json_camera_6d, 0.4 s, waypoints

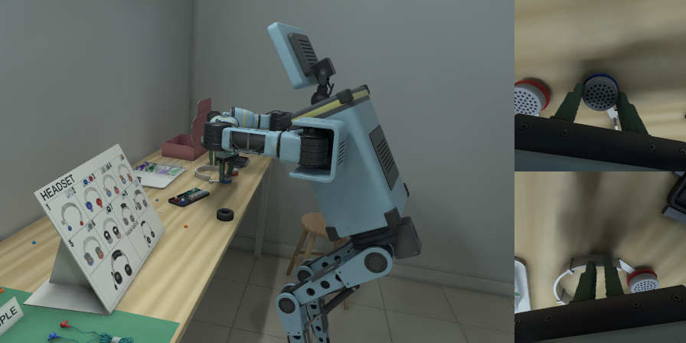R -204 -41 1878, -2 100 8, 91 -2 41, 13. L -136 18 1736, -10 95 30, -51 21 -83, 50. Base. Camera 586, 10 -95 -30
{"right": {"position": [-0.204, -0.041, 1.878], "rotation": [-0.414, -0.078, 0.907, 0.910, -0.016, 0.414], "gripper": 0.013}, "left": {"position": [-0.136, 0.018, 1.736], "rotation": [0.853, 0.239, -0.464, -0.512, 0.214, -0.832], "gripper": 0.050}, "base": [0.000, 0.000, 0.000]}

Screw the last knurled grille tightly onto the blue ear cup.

{"right": {"position": [-0.204, -0.035, 1.879], "rotation": [-0.414, -0.074, 0.907, 0.910, -0.025, 0.413], "gripper": 0.014}, "left": {"position": [-0.137, 0.023, 1.737], "rotation": [0.186, 0.310, -0.932, -0.977, -0.040, -0.209], "gripper": 0.041}, "base": [0.000, 0.000, 0.000]}
